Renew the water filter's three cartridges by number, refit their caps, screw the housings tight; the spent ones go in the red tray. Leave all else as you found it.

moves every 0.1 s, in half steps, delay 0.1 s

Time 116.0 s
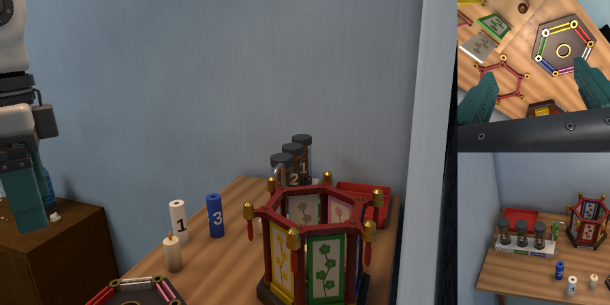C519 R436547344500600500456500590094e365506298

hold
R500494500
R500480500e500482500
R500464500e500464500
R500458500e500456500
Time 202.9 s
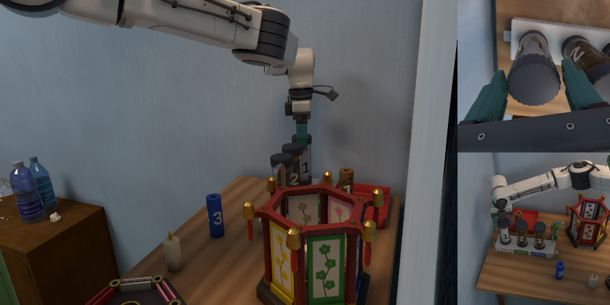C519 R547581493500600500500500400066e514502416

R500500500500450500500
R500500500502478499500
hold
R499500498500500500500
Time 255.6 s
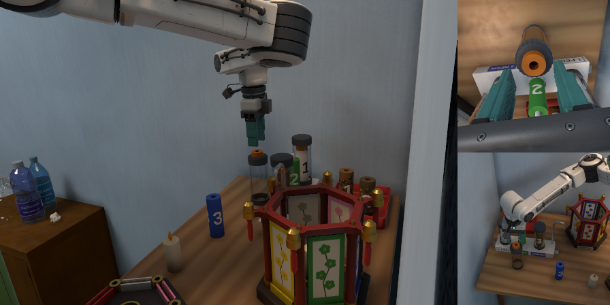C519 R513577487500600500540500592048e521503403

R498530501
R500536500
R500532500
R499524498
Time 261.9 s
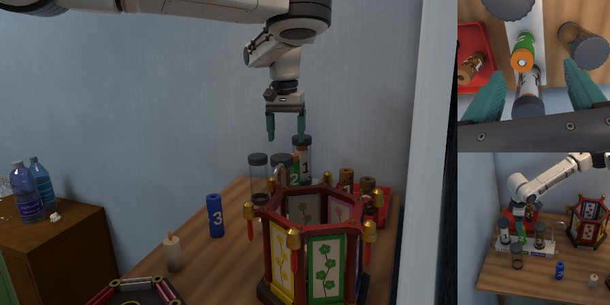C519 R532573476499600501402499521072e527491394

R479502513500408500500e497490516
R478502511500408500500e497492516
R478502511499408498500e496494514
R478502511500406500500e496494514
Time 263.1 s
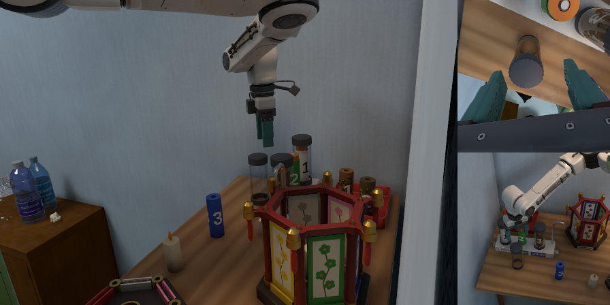C519 R518575484500600499527499404072e524487404

R478504511500412500500e494494515
R482502510500420500500e494494515
R486500509500440500500e496496508
R491500505500462500500e497498505
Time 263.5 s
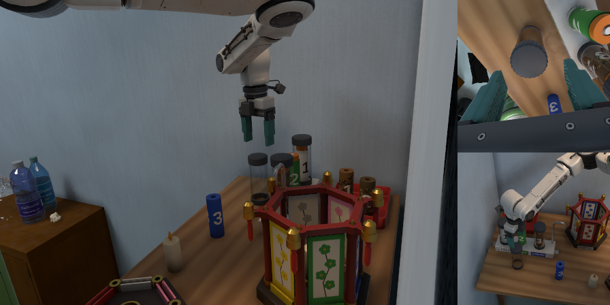C519 R514576486500600499577499437072e523486407

R496500501500482500500e499498503
hold
hold
hold
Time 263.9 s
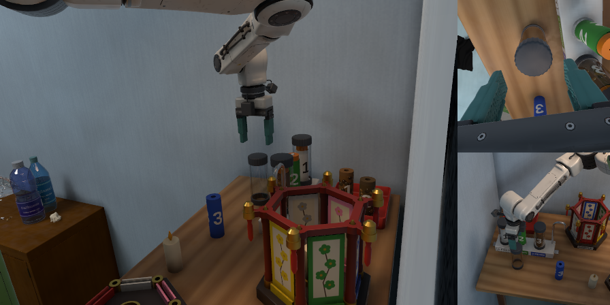C519 R513576487500600499585499447072e523485408

R500508500
R500520500
R500536500
R500548500
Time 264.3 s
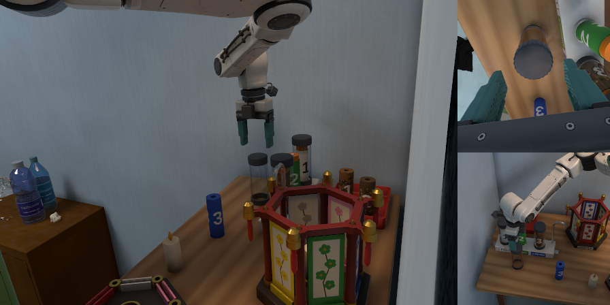C519 R513580487500600499584499447072e522488408

R500554500
R498550501e490528508
R498538501e492522507
R500526500e495514504
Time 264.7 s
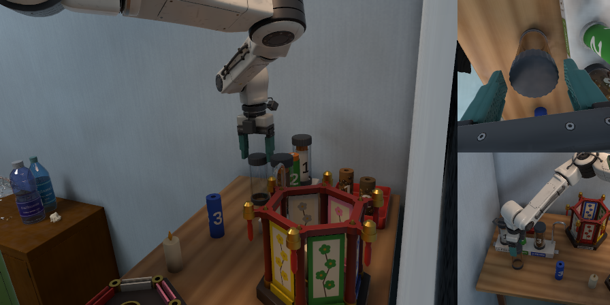C519 R513591487500600499584499446072e520495410

hold
R500502500
hold
R500500500500500500460
R500500500500500500460
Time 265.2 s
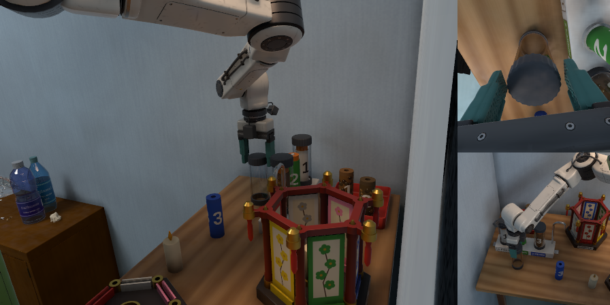C519 R513593487500600499584499446072e520496410

R500500500500500500460
R500498500500500500460
R500498500500500500460
R500498500500500500490
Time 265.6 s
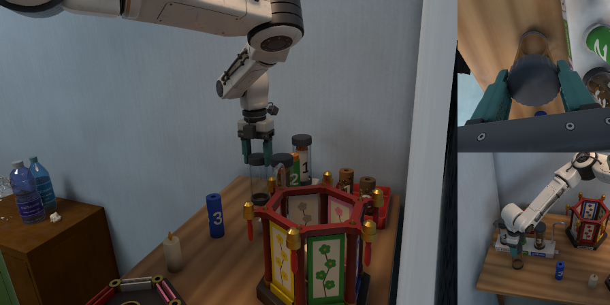C519 R513593487500600499584499446056e520496410

R500492500500500500490
R500478500500500500490
R500452500
R500424500e515454487
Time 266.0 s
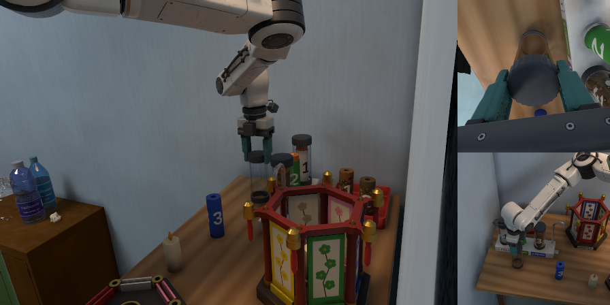C519 R513588487500600500585499447055e521493409

R501404497e517438486
R505394496e516432484
R514394491e516436478
R527396485e517436467
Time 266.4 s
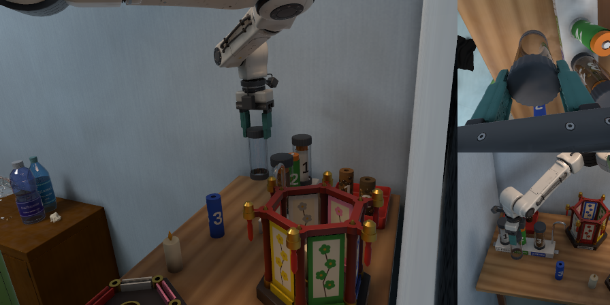C519 R515566486501600500584499446055e524480405

R541404476e515440461
R553412470e513444458
R563426462e513458456
R569438460e512466452
